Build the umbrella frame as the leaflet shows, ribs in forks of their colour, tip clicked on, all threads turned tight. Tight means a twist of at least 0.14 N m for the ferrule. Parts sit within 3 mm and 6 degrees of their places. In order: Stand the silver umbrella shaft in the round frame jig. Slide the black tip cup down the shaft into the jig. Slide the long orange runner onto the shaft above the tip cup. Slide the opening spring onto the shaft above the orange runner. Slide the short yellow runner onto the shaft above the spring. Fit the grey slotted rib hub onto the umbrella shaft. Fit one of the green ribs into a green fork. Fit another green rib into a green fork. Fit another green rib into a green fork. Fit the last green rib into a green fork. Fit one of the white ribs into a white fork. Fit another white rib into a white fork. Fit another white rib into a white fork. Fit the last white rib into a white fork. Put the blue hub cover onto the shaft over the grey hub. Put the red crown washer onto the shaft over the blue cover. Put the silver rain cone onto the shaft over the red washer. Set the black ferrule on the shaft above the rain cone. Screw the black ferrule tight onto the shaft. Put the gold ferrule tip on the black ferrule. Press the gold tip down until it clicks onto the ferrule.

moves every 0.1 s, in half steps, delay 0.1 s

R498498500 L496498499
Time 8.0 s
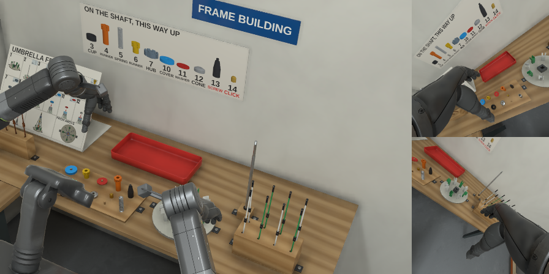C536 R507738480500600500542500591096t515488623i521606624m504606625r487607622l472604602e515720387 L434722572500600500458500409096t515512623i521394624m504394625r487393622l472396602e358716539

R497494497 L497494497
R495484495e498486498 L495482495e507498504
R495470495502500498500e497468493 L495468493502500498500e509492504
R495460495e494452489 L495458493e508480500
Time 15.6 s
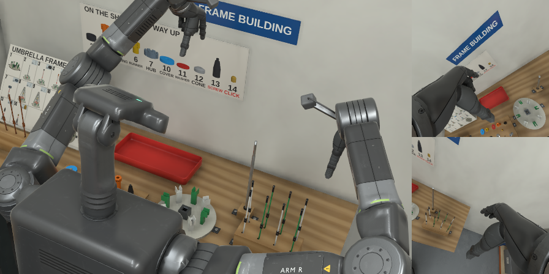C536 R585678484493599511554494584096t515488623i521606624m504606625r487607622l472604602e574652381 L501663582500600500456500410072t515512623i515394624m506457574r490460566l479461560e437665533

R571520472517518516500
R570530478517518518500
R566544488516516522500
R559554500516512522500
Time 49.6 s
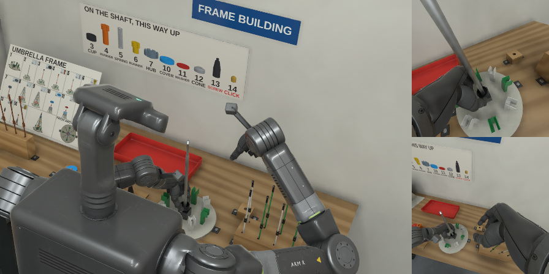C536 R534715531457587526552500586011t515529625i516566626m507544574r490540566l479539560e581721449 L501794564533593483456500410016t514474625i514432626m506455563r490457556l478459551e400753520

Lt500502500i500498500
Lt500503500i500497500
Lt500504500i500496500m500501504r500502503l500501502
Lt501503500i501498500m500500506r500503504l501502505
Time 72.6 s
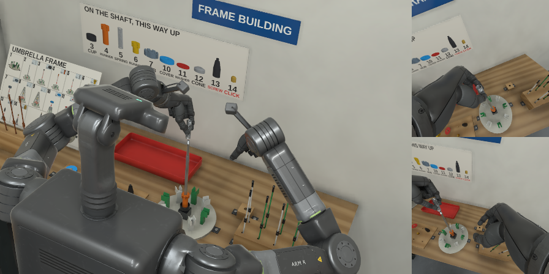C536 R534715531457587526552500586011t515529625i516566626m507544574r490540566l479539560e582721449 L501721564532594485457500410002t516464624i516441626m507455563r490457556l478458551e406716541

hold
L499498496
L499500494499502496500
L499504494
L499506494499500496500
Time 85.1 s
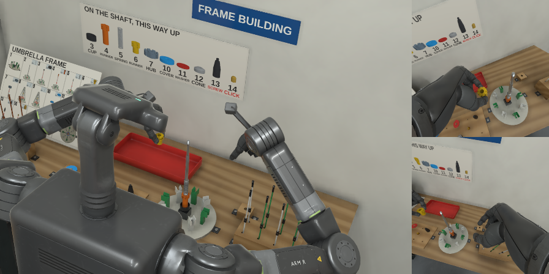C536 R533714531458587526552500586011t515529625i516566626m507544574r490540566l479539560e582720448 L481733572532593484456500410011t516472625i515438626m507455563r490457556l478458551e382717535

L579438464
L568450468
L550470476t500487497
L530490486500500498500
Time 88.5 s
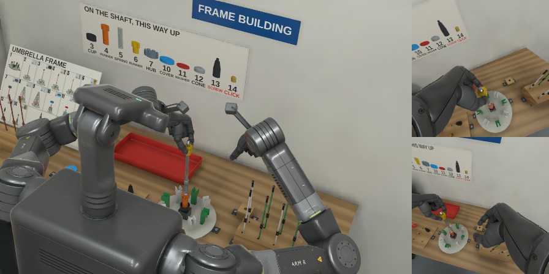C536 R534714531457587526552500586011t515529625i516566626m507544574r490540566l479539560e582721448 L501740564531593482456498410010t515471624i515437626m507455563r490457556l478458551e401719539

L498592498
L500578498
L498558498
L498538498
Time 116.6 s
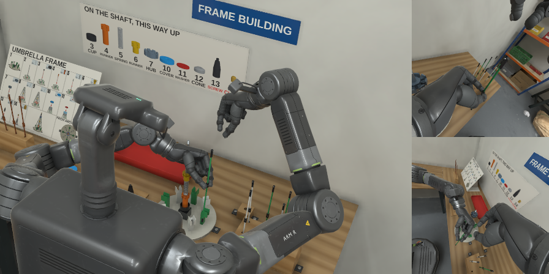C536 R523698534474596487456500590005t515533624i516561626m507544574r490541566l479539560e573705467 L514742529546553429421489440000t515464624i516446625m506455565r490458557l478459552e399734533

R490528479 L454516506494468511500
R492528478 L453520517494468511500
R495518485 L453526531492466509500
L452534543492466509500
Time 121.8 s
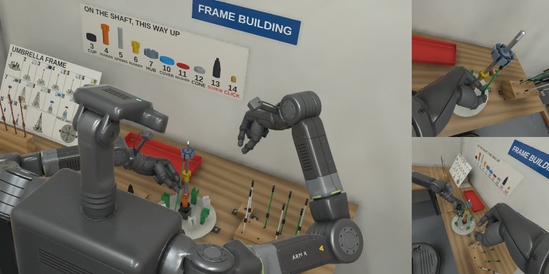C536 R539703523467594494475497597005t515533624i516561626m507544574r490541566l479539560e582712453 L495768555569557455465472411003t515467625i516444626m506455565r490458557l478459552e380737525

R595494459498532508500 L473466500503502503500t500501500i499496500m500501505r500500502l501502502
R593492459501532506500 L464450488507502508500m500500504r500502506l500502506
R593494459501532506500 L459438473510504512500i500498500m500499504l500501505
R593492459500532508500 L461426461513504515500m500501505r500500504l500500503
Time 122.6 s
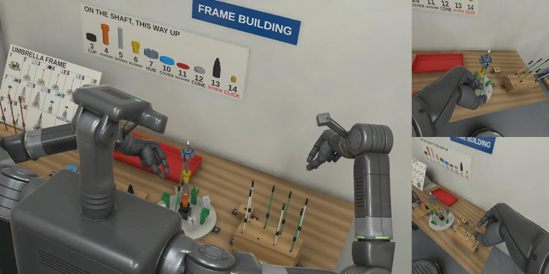C536 R579701507458590512522498597005t515533624i516561626m507544574r490541566l479539560e592711421 L486746545555574463465480408006t514468625i516439626m507457573r490459564l479461558e372724527

R594496461500532508500 L594466473520506523500l500500501
R584496463501528506500 L604470475520506523500
R573494466499526504500 L604470473520506523500
R553494474500520502500 L602470473522506523500
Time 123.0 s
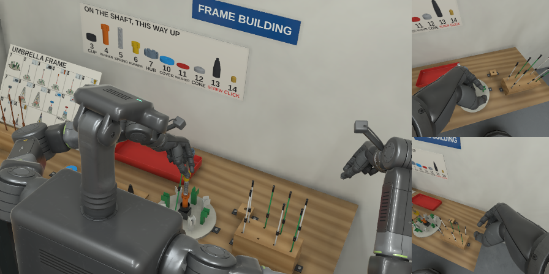C536 R599700499456587522544499590005t515533624i516561626m507544574r490541566l479539560e593709409 L505740540540587472464487408006t514468625i516439626m507457574r490459566l478461560e398721538

R532494484500512502500 L602472475522506523500e643450508
R512496492 L601474477520506521500e636446494
R500496498500502500500 L601476479519506518500e629450481
L601486485516504514500e619460468
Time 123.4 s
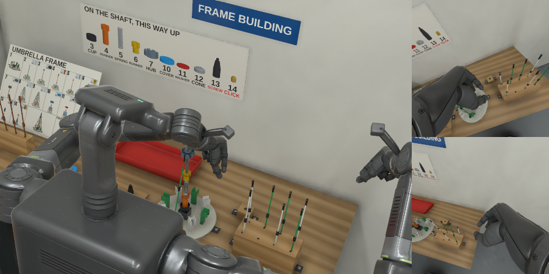C536 R606700496457586525551500586005t515533624i516561626m507544574r490541566l479539560e593708406 L528735535523596485461495408006t515468625i516439626m507457574r490459566l478461560e429712540

L601498495510502510500e604472461
L599512505505502505500e593480457
L594522512e576472459
L577526512e561464464
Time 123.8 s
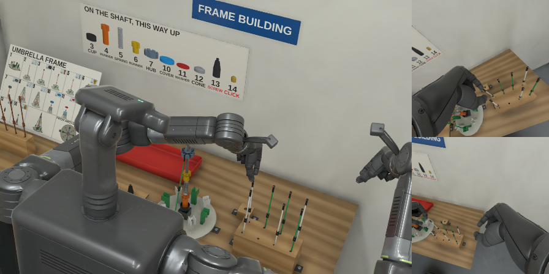C536 R606700496457587525551500586005t515533624i516561626m507544574r490541566l479539560e593708406 L550736535516598490459497409006t515468625i516439626m507457574r490459566l478461560e452704532

L557526510e547468469
L534520505e531480478
L514514503e515492489
L502506500500500498500
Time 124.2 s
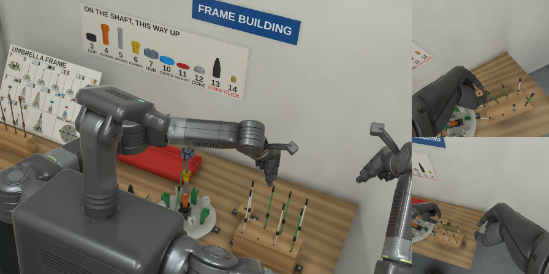C536 R606700496457587525551500586005t515533624i516561626m507544574r490541566l479539560e593708406 L561741536516598490459498409006t515468625i516439626m507457574r490459566l478461560e463698526

L498502500
hold
hold
hold
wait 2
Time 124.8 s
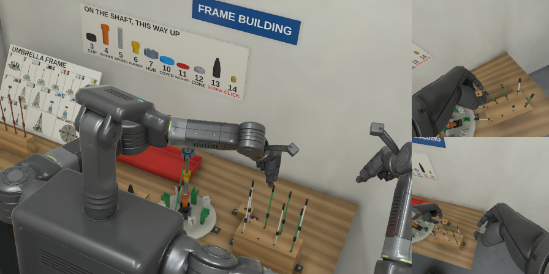C536 R606700496457586525551500586005t515533624i516561626m507544574r490541566l479539560e593708406 L561742537516598491459498409006t515468625i516439626m507457574r490459566l478461560e463698526

R494496499 L494496501
hold
hold
hold
L498504498
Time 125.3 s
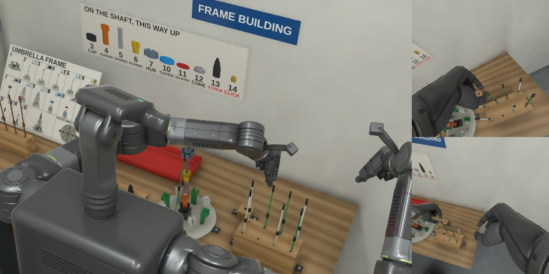C536 R605700496457586525551500586005t515533624i516561626m507544574r490541566l479539560e593708406 L561742537517598491459498409006t515468625i516439626m507457574r490459566l478461560e463698526

L498512498
L500520498
L500524498
L501526496
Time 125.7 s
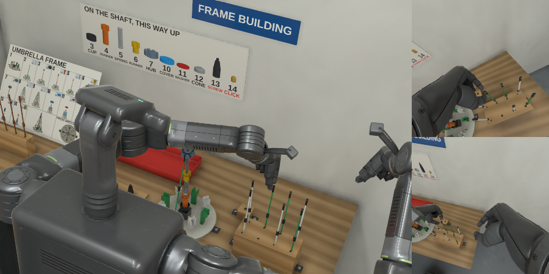C536 R605700496457586525551500586005t515533624i516561626m507544574r490541566l479539560e593708406 L561744537516598491459498409006t515468625i516439626m507457574r490459566l478461560e463699526

L501522496
L500512498
L498506498
hold
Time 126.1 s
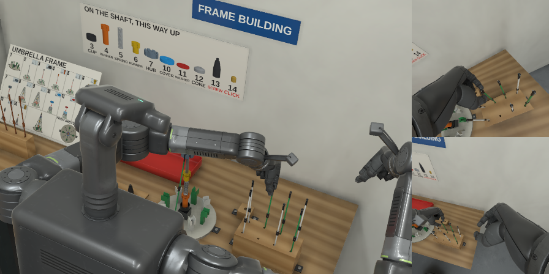C536 R605700496457586525551500586005t515533624i516561626m507544574r490541566l479539560e593708406 L562749536516598491459498409006t515468625i516439626m507457574r490459566l478461560e464702525

hold
Lt500496500i500504500
Lt500494500i500506500
Li501506500
Lt501495500i501507500
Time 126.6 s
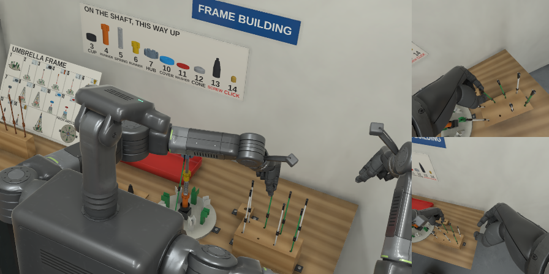C536 R605700496457586525551500586005t515533624i516561626m507544574r490541566l479539560e593708406 L562750536516598491459498409001t515465625i516442626m507457574r490459566l478461560e464702525

Lt501495500
Lt500495500
Lt500496498i500505498
Lt501492496i502510496m500500497r500500498l501500498
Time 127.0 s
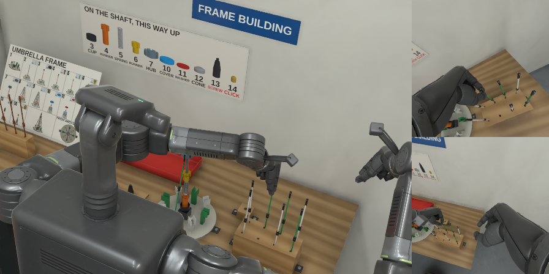C536 R605700496457586525551500586005t515533624i516561626m507544574r490541566l479539560e593708406 L562750536517598491459498409000t515462625i516446626m507457574r490459566l478461560e464702525

Lt501490496i502512496r500500497
R498496502t500498501i500501500 L498496500i502510496m500500497l501500497
R505496503 L498486500m500500497r500500497
R513498507500498500500t500499500 L498470500m500500497r500500497l501500497
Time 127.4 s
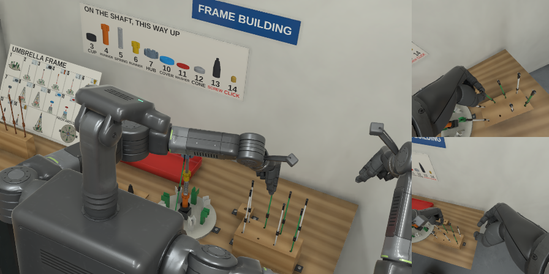C536 R605700497457586525551500586006t515532624i516562626m507544574r490541566l479539560e593708406 L562750536516598491459498409000t514461624i517448626m507457571r490460563l479461557e464702525

R507504514499494504500 L498448500m500500497
R491512523499488506500 L498432500m500500497r500500497l500500498e507458497
R463522531500482508500 L500418500t502490497m500500497l500500498e508446493
R438528534500478510500 L498412500e510436490
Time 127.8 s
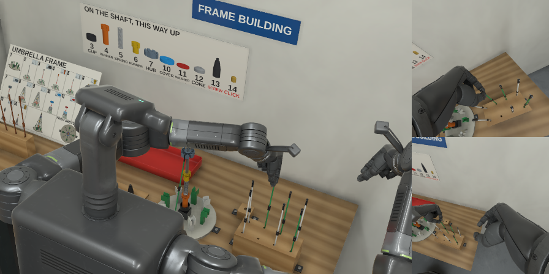C536 R607701500453585523547502588007t515531624i516562626m507544574r490541566l479539560e593709411 L563740536517598491459498409000t514461624i517448625m507457567r490460560l479461555e464697525

R421532536499476512500 L498412491m500500497r500499497l500499498e509440488
R414534537499474514500 L494426482500504500500e504452491
R412536538499474514500 L485446466500510500500e490452500
R412534538499474514500 L473466453498514498500m500499499r500499499l500499499e475462513
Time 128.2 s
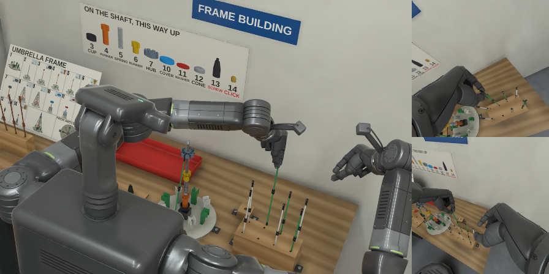C536 R591708507442581513530506595007t515531624i516562626m507544574r490541566l479539560e592714418 L563723535516598490458498409000t515461624i517448625m507457564r490459557l479460552e464685523

R410536538499472514500 L454482447498520498500
R412536538499472514500e484526544 L436490454497528497500
R410536538497474514500 L420492471497534495500m500499500r499498499l500499500
R412534538497474514500 L411492487495536495500
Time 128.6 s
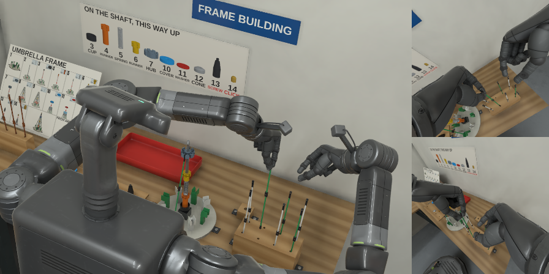C536 R572716515433574499509509599007t515531624i516562626m507544574r490541566l479539560e589721427 L554718524516598487445498416000t515461624i517448625m507456563r490458556l478459551e455680530

R410536538499474514500 L407492494495536497500
R412536538499474514500 L407488496495536497500
R412538536499474514500 L410488499497538495500
R415536535499474514500 L415490504497536495500
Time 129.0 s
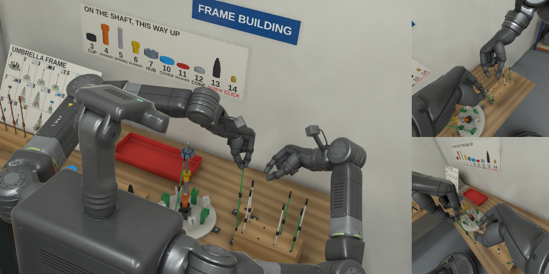C536 R553724523427567484488511599007t515531624i516562626m507544574r490541566l479539560e583728439 L535716522515597480425498434000t515461624i517448625m507455563r489457556l478458551e434684540

R415536533499476512500 L433492516497534497500
R423532526500480510500 L457492528497528497500
R435530515500486508500 L481494531497520497500t503490497i501509497
R452524504499492504500 L497496526498512498500
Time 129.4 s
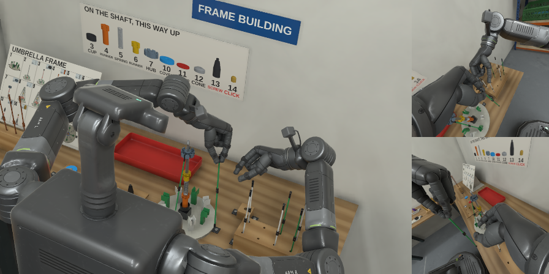C536 R535732530425560470470509595007t515531624i516562626m507544574r490541566l479539560e575733450 L521715525513596475411500454000t515461624i517448625m507455563r489457556l478458551e418689543

R468518495500496502500 L501496515500506500500
R481508494 L499498504
R491504496
R497500497
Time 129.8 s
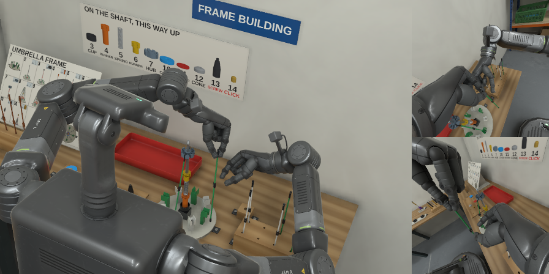C536 R528736530425558467466509594007t515531624i516562626m507544574r490541566l479539560e572737451 L521714529512596473409500459000t516461624i516447626m507455563r489457556l478458551e417691543

hold
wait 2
L498498498
L501498496
R500498498
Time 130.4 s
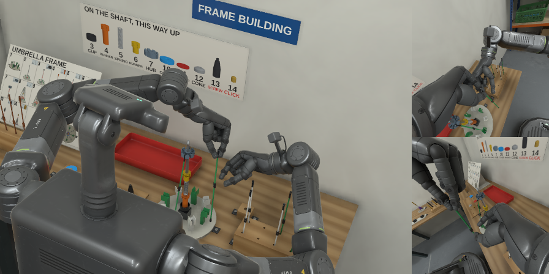C536 R528737530425558467466509594007t515531624i516562626m507544574r490541566l479539560e572737451 L521715529512596473409500459000t516461624i516447626m507455563r489457556l478458551e417691543

hold
hold
hold
R493500496502500502500
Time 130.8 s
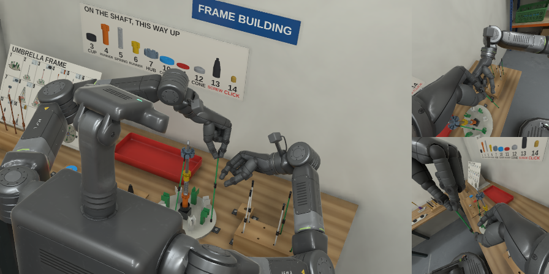C536 R528737530425558467466509594007t515531624i516562626m507544574r490541566l479539560e572737451 L521715529512596474409500459000t516461624i516447626m507455563r489457556l478458551e418691543

R487504493501500504500
R479508491501500506500
R475510491500500508500
R478510489
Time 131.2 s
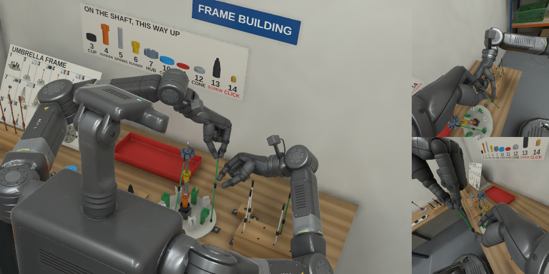C536 R526738529424556468466507594007t515531624i516562626m507544574r490541566l479539560e571739450 L521715529512596474409500459000t516461624i516447626m507455563r489457556l478458551e418691543

R482508490502500502500
R487506495 Lt501490496i502511496
R491502496
hold
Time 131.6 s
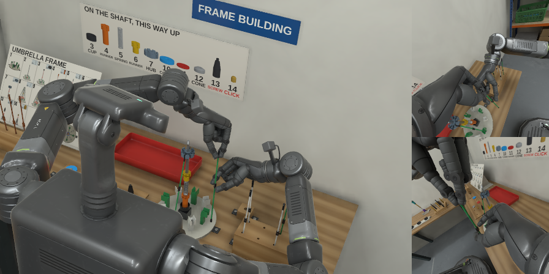C536 R522740527422554468466506594007t515531624i516562626m507544574r490541566l479539560e570742448 L521715529512596474409500459000t515461624i517447626m507455563r489457556l478458551e418691543

hold
Rt500502500i500497500
Rt500505500i500495500
Ri500494500
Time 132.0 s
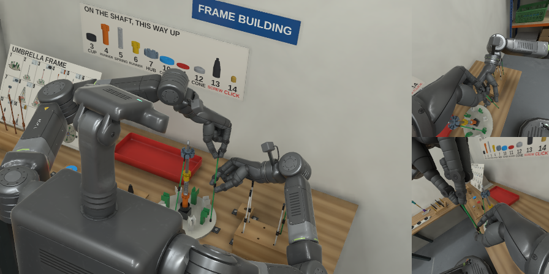C536 R521740527422554468466506594006t515532624i516561626m507544574r490541566l479539560e570742448 L521715529512596474409500459000t515461624i517447626m507455563r489457556l478458551e418691543

Rt500504500i501494500
Rt500504500i501494500
Rt500501500i500497499
Rt501505498i501494497m500499499r500500498l500501498
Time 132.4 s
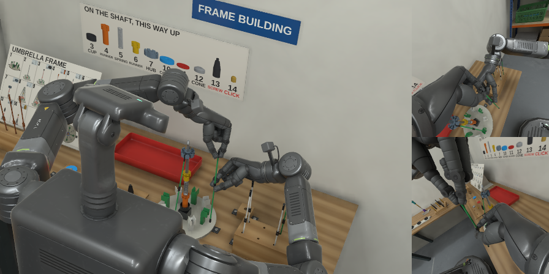C536 R522740527422554468466506594000t515535625i516556627m507544574r490541566l479539560e570742448 L521715529512596474409500459000t515461624i517447626m507455563r489457556l478458551e418691543

Rt501508497i501493496m500500497r500500497l501500497
Rt501509497i501492497l501500497
Rm500500497r500500497l501500497
Rm500500497r500500497
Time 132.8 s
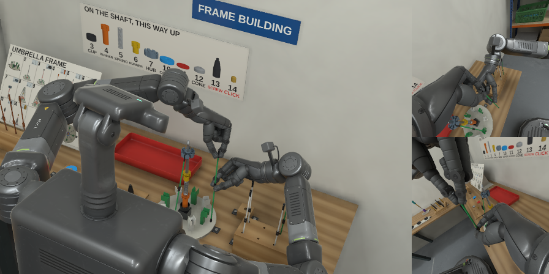C536 R522740527422554468466506594000t515536624i516555625m507544571r490540564l479539557e570742448 L521715529512596474409500459000t515461624i517447626m507455563r489457556l478458551e418691543

Rm500500497r500500497l500500498
Rm500500497r500500497l500500498
Lt501493498i501508497
Rm500500497r500501498l500501498 Lt500498499i500503499
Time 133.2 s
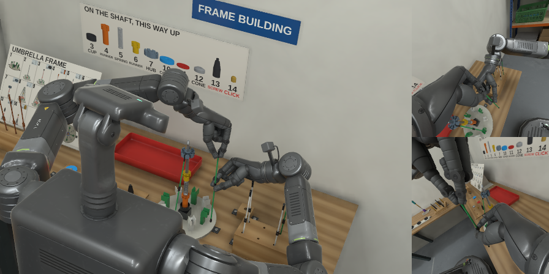C536 R522740527422554468466506594000t515536624i516555625m507544568r490540560l479539554e570742448 L521715529512596474409500459000t515461624i517447626m507455563r489457556l478458551e418691543

Lt500501500i500499500
Lt500501500i500498500
R498498500m500500498r499501499l500501499 Lt500501500i500498500
Lt500502500i500498500
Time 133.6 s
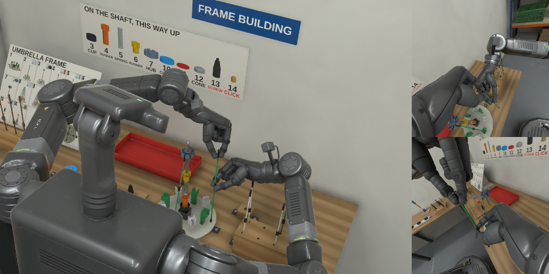C536 R522740527422554468466506594000t515536624i516555625m507544565r490541558l479540552e570742448 L521715529512596474409500459000t515463624i517445626m507455563r489457556l478458551e418691543

Lt500506500i499493500m500500502r500501501l500501501
Lt500505500i499494500m500499504l500500503
Lt500503500m500501505r500502506l500501504
Lm500502507r500501504l501502506
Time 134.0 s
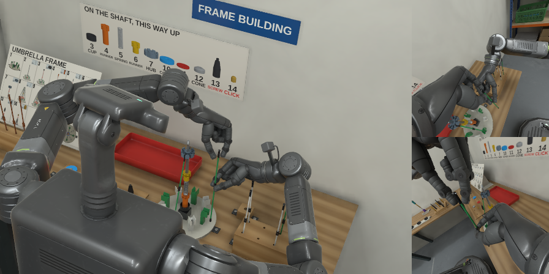C536 R521740527422554468466506594000t515536624i516555625m507544564r490542558l478541552e570742448 L521715529512596474409500459006t515468624i516439626m507454566r490458557l478459553e418691543

Lr500502507
Lm500501504l501500502
Ll501500502
Lm499500502r500500502
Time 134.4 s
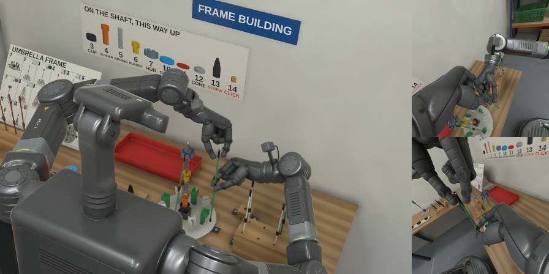C536 R521740527422554468466506594000t515536624i516555625m507544564r490542558l478541552e570742448 L521715529512596474409500459005t515468624i516439626m507457573r490460565l478460558e418691543

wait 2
R498498500
R497496512502504498500 L498490500
R494492529504510499500 L498478500
R490488555508520500500 L493464503
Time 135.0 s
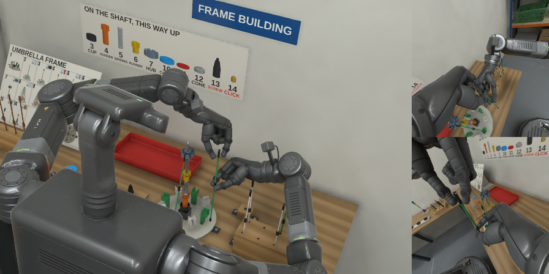C536 R521740528422554468466506594000t515536624i516555625m507544564r490542558l478541552e570742448 L521715529512596473409500459005t515468624i516439626m506457574r490460566l479461559e418690543

R488484577513528499500 L488458508498498498500
R485480591515532497500 L472458518497490497500
R485480597515536497500 L453466529497484497500
R483480601515538497500 L430474538497478495500
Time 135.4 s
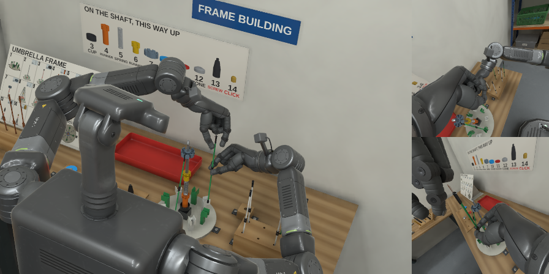C536 R519738544418556488484498599000t515536624i516555625m507544564r490542558l478541552e566742454 L518707531513595473410500456005t515468624i516439626m506457574r490460566l479461559e416687543

R483482599515536497500 L417486546495474495500
R480490594517536497500e470494535 L407492552493470494500
R482502584517538497500 L407492552493468492500
R481530561517540497500 L409492550493470492500e407506478
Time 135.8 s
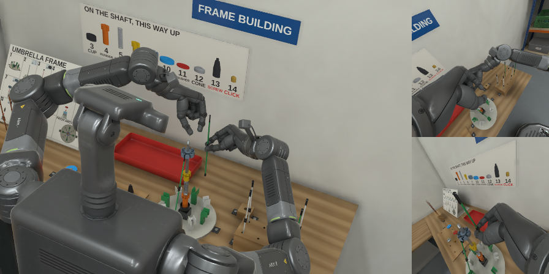C536 R516735567420558515510488599000t515536624i516555625m507544564r490542558l478541552e560740463 L502703541522594473420502440005t515468624i516439626m506457574r490460566l479461559e398688542

R479554539517538497500 L411492551493470494500
R478574516515536497500 L411492551493470494500
R477582503515532497500 L409492550495470495500
R477572493513526499500 L412492549495470495500
